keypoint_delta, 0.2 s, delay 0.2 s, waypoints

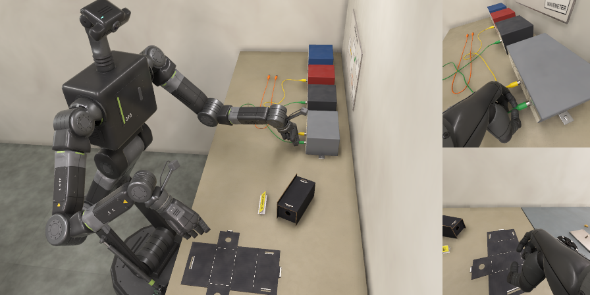R -131 938 798, 30 91 30, 71 0 -71, 12, tips 17 28 106, 18 66 107, 6 44 74, -10 40 66, -22 39 60. L 248 1091 1344, 35 91 -25, -16 -20 -97, 0, tips 15 -40 104, 19 -55 109, 6 -45 63, -10 -42 57, -22 -42 51. Base. Camera 1112, -4 63 78, 100 7 0

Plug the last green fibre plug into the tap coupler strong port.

R502501499501500501501500501t500500500i500500500m500500500r500500500l501500500 L499500500501498495503500504t506479485i506525481m500500500r500500500l501501501 B500500500
